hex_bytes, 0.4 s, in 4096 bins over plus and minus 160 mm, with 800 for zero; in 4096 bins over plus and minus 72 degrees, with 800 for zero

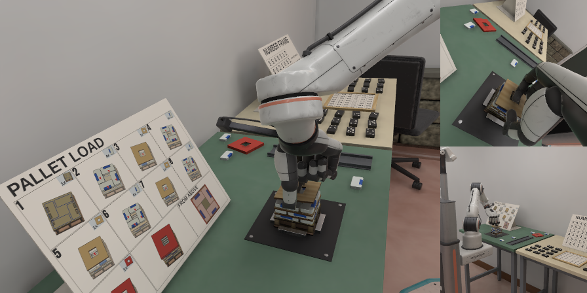R 124 402 581, 0 100 0, 44 0 90, 10, tips 24 44 155, 26 85 157, 9 64 89, -15 61 80, -31 60 72. Base. Camera 483, -4 42 91, 100 9 0

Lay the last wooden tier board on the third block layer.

80A82C89780B7F180DFFF800800800800800800800800800800800800800800800800800800
